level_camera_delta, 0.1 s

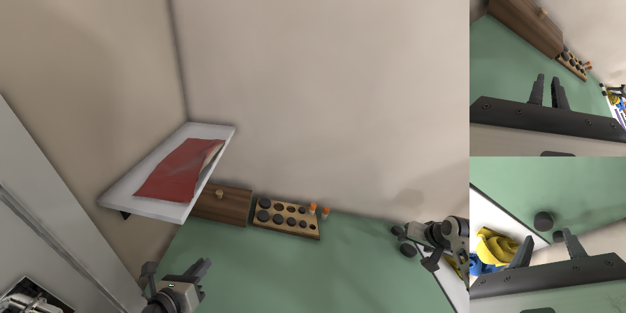R 576 554 319, 26 88 39, -84 1 55, 55. L -86 523 242, 45 37 81, 84 -49 -24, 15. Base. Head 0 34. Camera 615, 0 56 83, 100 0 0

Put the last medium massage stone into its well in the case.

R504517499500501500500 L500500500500500500500 E501500
